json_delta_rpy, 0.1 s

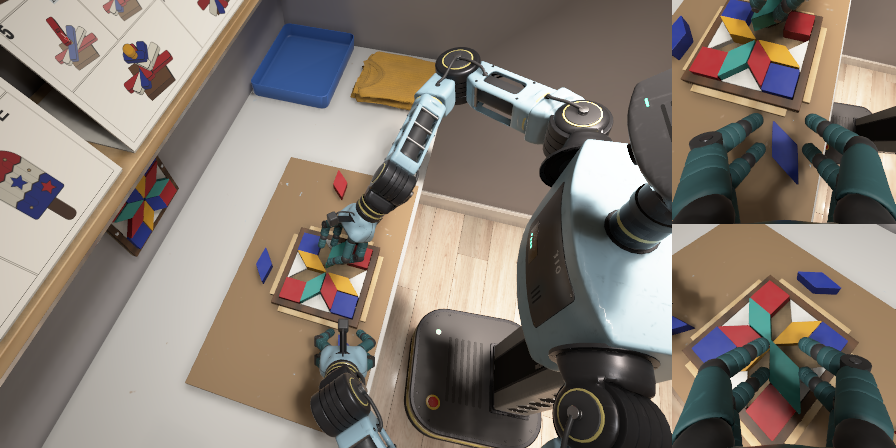R 485 -46 939, 48 36 -80, 60 -80 0, 29, tips 19 -23 131, 19 23 131, -19 24 131, -19 -24 131. L 422 143 925, 10 -59 -80, -99 -16 0, 42, tips 19 29 131, 19 -29 131, -19 -29 131, -19 29 131. Base. Camera 369 333 1743, 13 -48 -87, -98 -20 -4

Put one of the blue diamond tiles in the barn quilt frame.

{"right": {"grip": 0.27}, "left": {"position": {"x": 0.1, "y": 0.4, "z": 0.1}, "rotation": {"roll": 0.2, "pitch": 0.1, "yaw": 0.0}}}
